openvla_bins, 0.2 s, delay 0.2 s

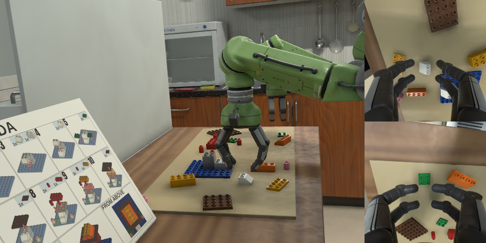R 334 0 1380, 8 98 20, -19 22 -96, 23, tips 18 -19 131, 18 20 131, -18 19 131, -18 -19 131. L 148 99 947, 7 98 20, -93 -1 37, 43, tips 18 30 147, 18 -30 146, -18 -30 147, -18 30 147. Base. Camera 366, -8 -98 -20

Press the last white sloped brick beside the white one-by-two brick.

128 128 128 128 128 128 46 128 128 128 128 128 128 128 128 128 128 128 128 129 128 128 128 128 128 87 128 128 128 128 128 128 128 128 128 128 128 128 128 128 128
